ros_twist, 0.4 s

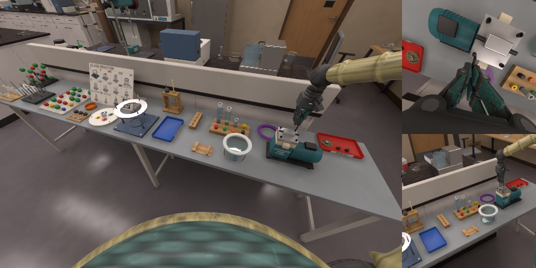R 704 -496 207, 1 -4 -100, 26 97 -3, 4. Base. Head 0 46. Camera 131 -1 692, 70 0 -72, 0 -100 0

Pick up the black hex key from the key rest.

twist: {linear: {x: -0.054, y: -0.058, z: 0.000}, angular: {x: -0.01, y: 0.01, z: -2.12}}
gripper: {position: 0.000}
cmd_vel: {linear: {x: 0.000, y: 0.000}, angular: {z: 0.000}}
head: {pan: 0.00, tilt: 0.00}
